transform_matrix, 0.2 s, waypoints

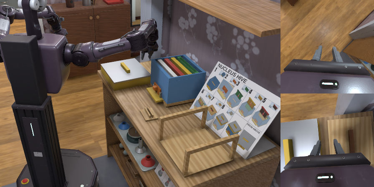R 474 -538 104, 38 21 -90, 47 -88 0, 42. L 688 91 97, 38 -14 -92, -34 -94 0, 34. Base. Camera -1256 -646 900, 85 7 -53, 9 -100 1
right matrix: 0.796 0.470 0.381 0.474 0.422 -0.883 0.208 -0.538 0.434 -0.005 -0.901 0.104; gripper: 0.042
left matrix: 0.862 -0.339 0.377 0.688 -0.311 -0.941 -0.136 0.091 0.401 0.000 -0.916 0.097; gripper: 0.034
base: 0.000 0.000 0.000

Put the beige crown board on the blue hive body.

right matrix: 0.795 0.468 0.385 0.492 0.422 -0.884 0.202 -0.580 0.435 0.002 -0.900 0.092
left matrix: 0.862 -0.340 0.377 0.687 -0.311 -0.941 -0.136 0.091 0.401 0.000 -0.916 0.096
